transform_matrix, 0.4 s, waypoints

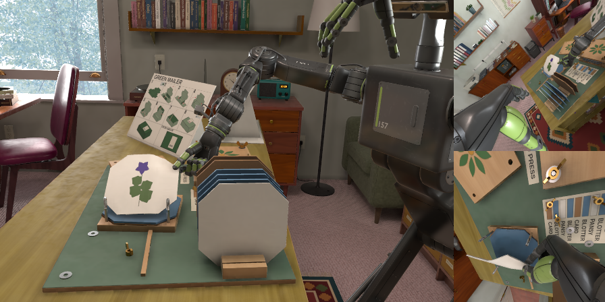R 652 -210 125, 92 32 -20, -16 -14 -98, 0, tips 15 41 124, 17 52 126, 6 45 63, -10 43 56, -22 42 51. L 461 202 460, 0 0 -100, -83 56 0, 96, tips 15 12 123, 21 -106 124, 4 -106 125, -13 -107 122, -28 -104 102. Base. Camera 998 764 508, -43 -85 -31, -90 44 2
right matrix: 0.343 -0.164 0.925 0.652 -0.936 -0.141 0.323 -0.210 0.078 -0.976 -0.202 0.125; gripper: 0.000; thumb: 0.015 0.041 0.124; index: 0.017 0.052 0.126; middle: 0.006 0.045 0.063; ring: -0.010 0.043 0.056; little: -0.022 0.042 0.051
left matrix: -0.564 -0.826 -0.002 0.461 -0.826 0.564 0.003 0.202 -0.002 0.003 -1.000 0.460; gripper: 0.096; thumb: 0.015 0.012 0.123; index: 0.021 -0.106 0.124; middle: 0.004 -0.106 0.125; ring: -0.013 -0.107 0.122; little: -0.028 -0.104 0.102
base: 0.000 0.000 0.000

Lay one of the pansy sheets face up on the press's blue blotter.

right matrix: 0.347 -0.254 0.903 0.652 -0.937 -0.125 0.325 -0.211 0.030 -0.959 -0.281 0.093; thumb: 0.021 0.064 0.114; index: 0.022 0.027 0.114; ring: -0.010 0.042 0.056; little: -0.021 0.041 0.051
